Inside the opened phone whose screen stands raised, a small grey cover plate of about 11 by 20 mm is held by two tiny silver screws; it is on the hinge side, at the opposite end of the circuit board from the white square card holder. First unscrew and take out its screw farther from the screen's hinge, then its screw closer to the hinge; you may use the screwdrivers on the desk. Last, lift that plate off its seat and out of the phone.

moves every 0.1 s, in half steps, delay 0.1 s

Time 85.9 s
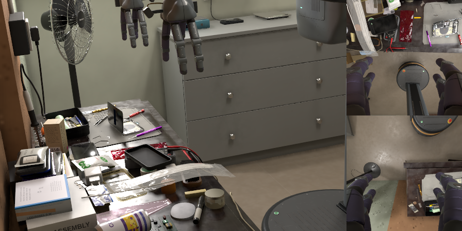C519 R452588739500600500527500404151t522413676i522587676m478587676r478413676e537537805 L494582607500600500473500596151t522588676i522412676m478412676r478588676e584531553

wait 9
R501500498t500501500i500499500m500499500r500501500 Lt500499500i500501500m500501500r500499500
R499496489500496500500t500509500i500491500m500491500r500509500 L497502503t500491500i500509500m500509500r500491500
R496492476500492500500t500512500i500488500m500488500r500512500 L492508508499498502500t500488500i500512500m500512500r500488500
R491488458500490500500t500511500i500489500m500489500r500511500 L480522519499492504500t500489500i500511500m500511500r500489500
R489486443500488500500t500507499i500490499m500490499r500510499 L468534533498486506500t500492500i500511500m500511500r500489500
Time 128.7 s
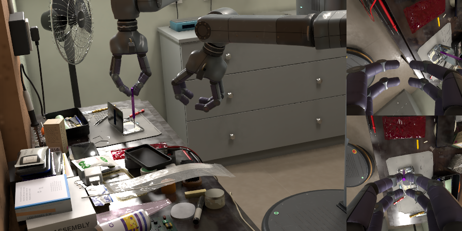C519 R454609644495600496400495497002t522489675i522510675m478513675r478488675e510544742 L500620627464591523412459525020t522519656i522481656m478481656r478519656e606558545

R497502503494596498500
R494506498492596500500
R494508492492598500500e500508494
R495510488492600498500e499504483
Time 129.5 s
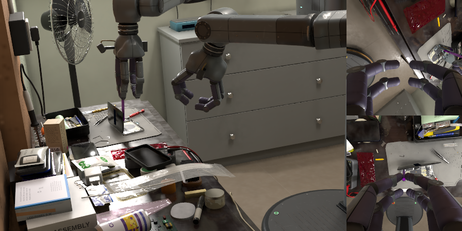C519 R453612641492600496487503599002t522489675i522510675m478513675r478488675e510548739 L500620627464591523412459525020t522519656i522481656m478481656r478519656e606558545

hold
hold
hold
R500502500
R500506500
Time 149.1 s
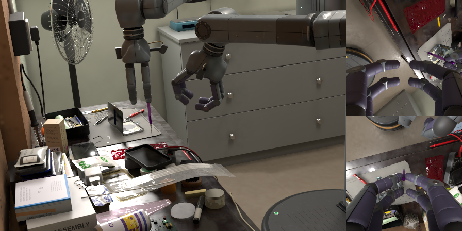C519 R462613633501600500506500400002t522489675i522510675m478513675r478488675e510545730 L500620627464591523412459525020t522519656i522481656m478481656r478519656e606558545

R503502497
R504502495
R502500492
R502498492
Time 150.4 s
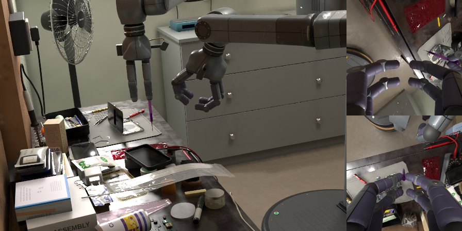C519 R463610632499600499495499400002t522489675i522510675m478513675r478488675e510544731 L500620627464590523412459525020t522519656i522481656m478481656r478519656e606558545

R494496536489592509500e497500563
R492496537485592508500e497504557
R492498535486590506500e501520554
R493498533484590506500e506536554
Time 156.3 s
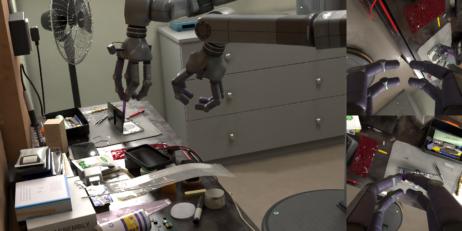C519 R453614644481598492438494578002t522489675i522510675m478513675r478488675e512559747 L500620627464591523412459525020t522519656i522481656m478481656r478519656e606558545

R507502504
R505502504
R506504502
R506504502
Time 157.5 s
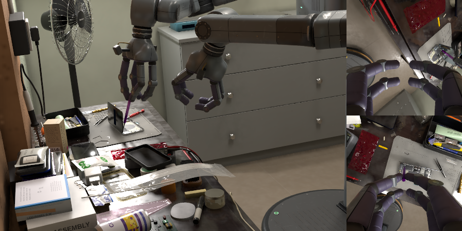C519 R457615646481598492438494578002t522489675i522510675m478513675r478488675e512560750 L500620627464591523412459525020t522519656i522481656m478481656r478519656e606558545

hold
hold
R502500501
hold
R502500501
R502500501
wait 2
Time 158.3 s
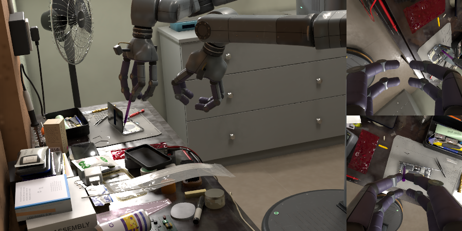C519 R457615646481598492438494578002t522489675i522510675m478513675r478488675e513560751 L500620627464591523412459525020t522519656i522481656m478481656r478519656e606558545

R500500500501500498500
R500500500501500496500
R500498500501500496500
R500498500501500496500
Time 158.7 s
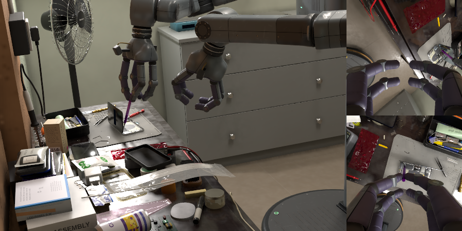C519 R457615646483598493438495578002t522489675i522510675m478513675r478488675e512560750 L500620627464591523412459525020t522519656i522481656m478481656r478519656e606558545

R498498499501500496500
R498498499503500497500
R500498500503500497500
R500498500501500496500
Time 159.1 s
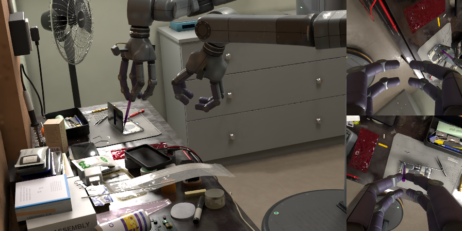C519 R457615646486599494437495578002t522489675i522510675m478513675r478488675e512559748 L500620627464591523412459525020t522519656i522481656m478481656r478519656e606558545

hold
hold
hold
R504502501499500502500
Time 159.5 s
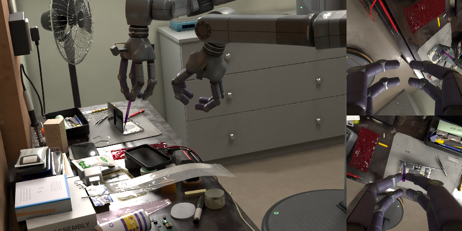C519 R457615646487599494437496578002t522489675i522510675m478513675r478488675e512559748 L500620627464591523412459525020t522519656i522481656m478481656r478519656e606558545

R508502502498500506500
R511502505496500507500
R510502507495500509500
R510504507495500511500
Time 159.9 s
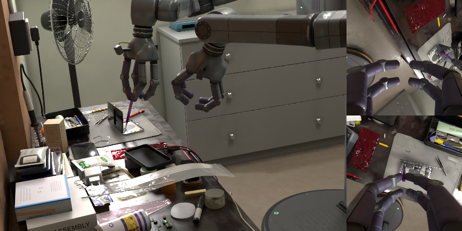C519 R459615647481598492438494578002t522489675i522510675m478513675r478488675e513560752 L500620627464591523412459525020t522519656i522481656m478481656r478519656e606558545

R513504506495500511500
R513502506495500509500
R511502505495500509500
R510502503498500508500
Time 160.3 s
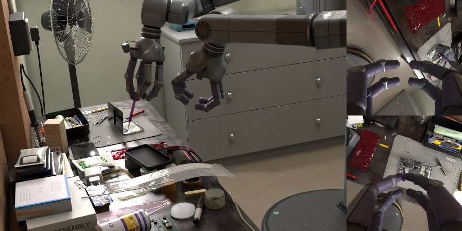C519 R462616648473595488438492578002t522489675i522510675m478513675r478488675e514562758 L500620627464591523412459525020t522519656i522481656m478481656r478519656e606558545

R509502505499500504500
R507500504
R506500502
R504500501
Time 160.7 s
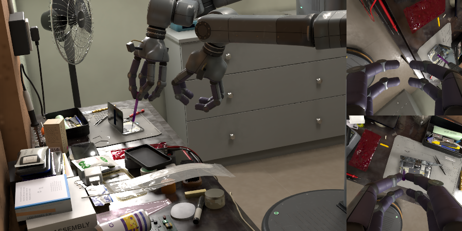C519 R463616649472595488438492578002t522489675i522510675m478513675r478488675e515562760 L500620627464591523412459525020t522519656i522481656m478481656r478519656e606558545

R504500501
R504500501499500502500
hold
R499500502
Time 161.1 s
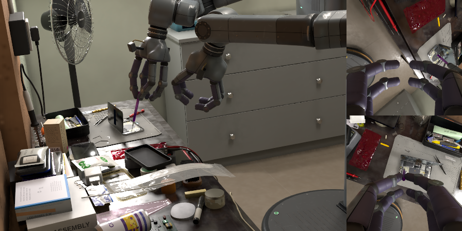C519 R463616649471595487438491578002t522489675i522510675m478513675r478488675e515563760 L500620627464591523412459525020t522519656i522481656m478481656r478519656e606558545

hold
hold
hold
R495494503500498494500
R488488505501498488500
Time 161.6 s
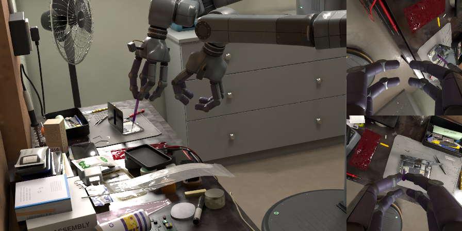C519 R463615649473595487438493578002t522489675i522510675m478513675r478488675e515562760 L500620627464591523412459525020t522519656i522481656m478481656r478519656e606558545

R483484510502498480500e492482485
R482484514502498471500e491480481
R477488514501496467500
R475494514500496469500
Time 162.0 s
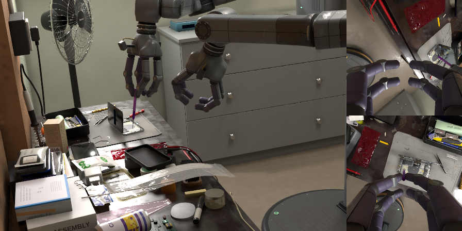C519 R460613651489599488436502577002t522489675i522510675m478513675r478488675e513559756 L500620627464591523412459525020t522519656i522481656m478481656r478519656e606558545

R478498511501498473500
R483500508501498482500
R491500504501498490500
hold
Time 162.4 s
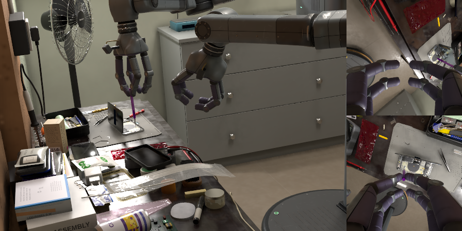C519 R456613653507599489436513576002t522489675i522510675m478513675r478488675e512558750 L500620627464591523412459525020t522519656i522481656m478481656r478519656e606558545

hold
hold
hold
R500502500501500498500
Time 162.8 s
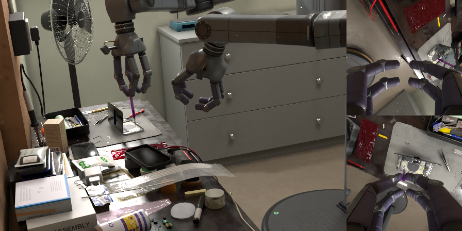C519 R456612653507599489436513575002t522489675i522510675m478513675r478488675e512558750 L500620627464591523412459525020t522519656i522481656m478481656r478519656e606558545

R500504500499500498500
R500506500499500498500
R499506502
R497504503
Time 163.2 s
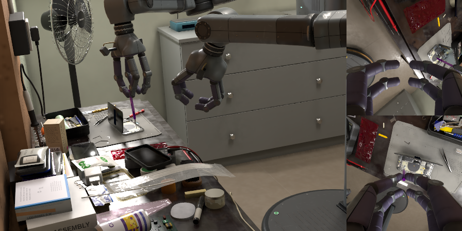C519 R456613653509599488436515575002t522489675i522510675m478513675r478488675e512558750 L500620627464591523412459525020t522519656i522481656m478481656r478519656e606558545

R493504509
R490502512
R487502515
R487500515
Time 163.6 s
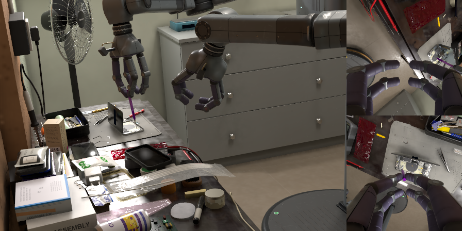C519 R454614656509599488436515575002t522489675i522511676m478513675r478488675e512559751 L500620627464591523412459525020t522519656i522481656m478481656r478519656e606558545

R487500515
R488500513
R487500515
R487498515
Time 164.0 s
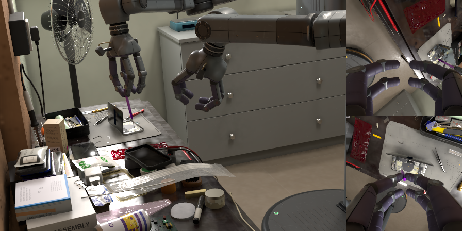C519 R451614659509599488436515575002t522489675i522511676m478513675r478488675e512558752 L500620627464591523412459525020t522519656i522481656m478481656r478519656e606558545

R489498516
R490500512
R494500507
R500500500
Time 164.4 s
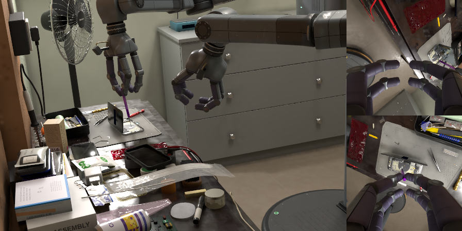C519 R449614661509599488436515575002t522489675i522511676m478513675r478488675e512558752 L500620627464591523412459525020t522519656i522481656m478481656r478519656e606558545

R505500495
R506498493
R506498493
R504496495
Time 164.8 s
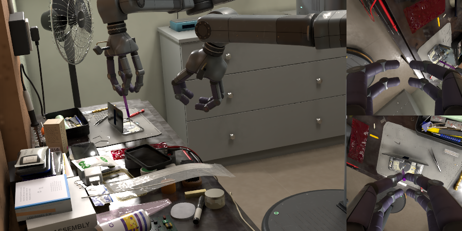C519 R450613660509599488436515575002t522489675i522510676m478513675r478488675e512558752 L500620627464591523412459525020t522519656i522481656m478481656r478519656e606558545

R503494497
R500486500e498488501
R500482500
R500486500
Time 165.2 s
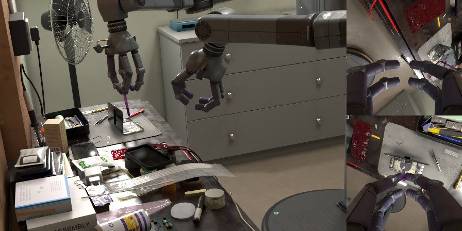C519 R450611660509599488436515575002t522489675i522510676m478513675r478488675e512556752 L500620627464591523412459525020t522519656i522481656m478481656r478519656e606558545

hold
hold
hold
R510496480505500504500 L499498496496508499500
R520492458509500507500 L495498488495516496500
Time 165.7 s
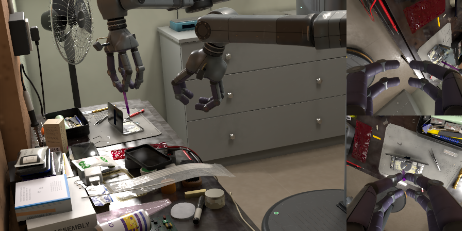C519 R451610660509599489436514576002t522489675i522510676m478514675r478488675e512556751 L500620627465591523413459526020t522519656i522481656m478481656r478519656e605558545

R528488437510502509500 L490500476491528493500
R526488428510502509500 L488500468486536490500
R519492424510500509500 L487498465484540489500
R508496425510500509500e499482421 L486496467484542489500
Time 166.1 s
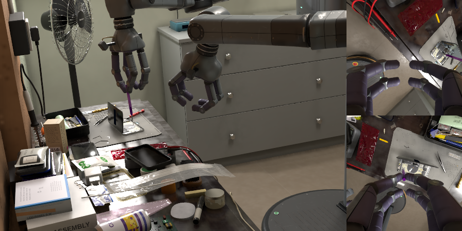C519 R456608644502600497436503577002t522489675i522510676m478514675r478488675e511554738 L498620621477595522421469552020t522519656i522481656m478481656r478519656e601558547

R500500425509502507500e505480416 L486498467484542489500
R496506432507502506500e509486422 L486498467484542491500
R491518456 L488500468484540489500
R491528481501500502500 L488498470484540489500
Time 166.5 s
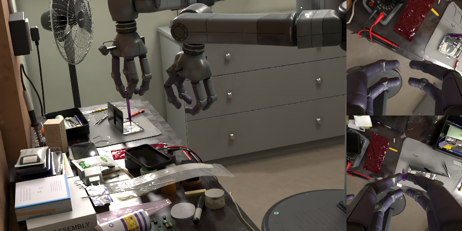C519 R456609631498600502437497577002t522489675i522510676m478514675r478488675e512551722 L495620614489598517437480575020t522519656i522481656m478481656r478519656e593557550

R495526496499500502500 L485498471484542489500
R499516502 L486498469484540491500
R507508506 L490498470484536491500
R516504511 L492498477488530492500
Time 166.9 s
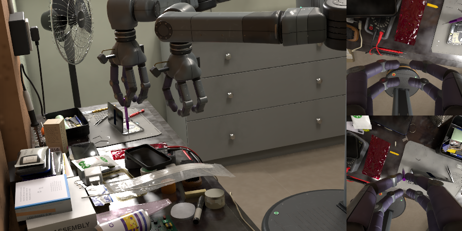C519 R455613630497600503437496577002t522489675i522510676m478514675r478488675e513553721 L493620607501600507462494592020t522519656i522481656m478481656r478519656e586555553

R524506519 L495500488493518496500
R530508527499500498500
R535514532
R538520534499500496500 L500498500
